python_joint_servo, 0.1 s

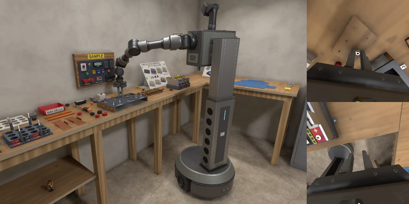R joints 105 38 -118 108 -69 6 -44, 500 -290 1033, 0 0 -100, 38 -92 0, 27. L joints 83 64 -125 61 -52 16 -122, 444 663 877, -1 0 -100, -58 -81 1, 17. Torso joints 846. Base. Camera -1140 1154 1321, 84 -44 -30, -46 -89 0
right.servo_j([1.835, 0.670, -2.061, 1.890, -1.200, 0.098, -0.774])
right.gripper.move(0.027)
left.servo_j([1.454, 1.110, -2.181, 1.071, -0.906, 0.275, -2.121])
left.gripper.move(0.017)
torso.move(0.846)
base.move(0.000, 0.000, 0.000)

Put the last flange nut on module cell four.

left.gripper.move(0.000)
